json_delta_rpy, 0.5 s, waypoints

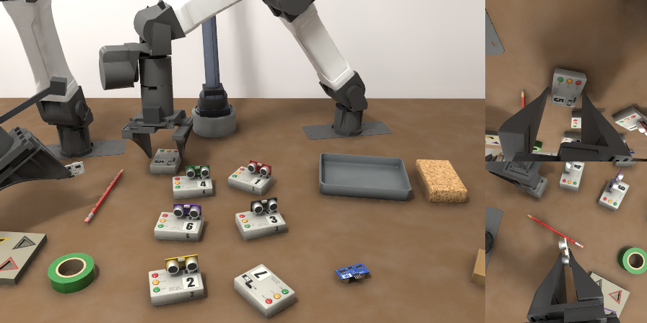R 293 -279 85, -13 48 -87, 92 39 8, 13. L 157 -114 29, 17 -3 -99, 24 97 1, 60. Camera 1000 -105 480, -86 15 -49, 17 99 0

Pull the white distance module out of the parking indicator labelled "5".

{"right": {"position": {"x": -0.4, "y": -0.9, "z": -0.4}, "grip": 0.04}, "left": {"position": {"x": 0.0, "y": 0.0, "z": -12.0}, "rotation": {"roll": 0.2, "pitch": 0.0, "yaw": 0.4}, "grip": 0.80}}
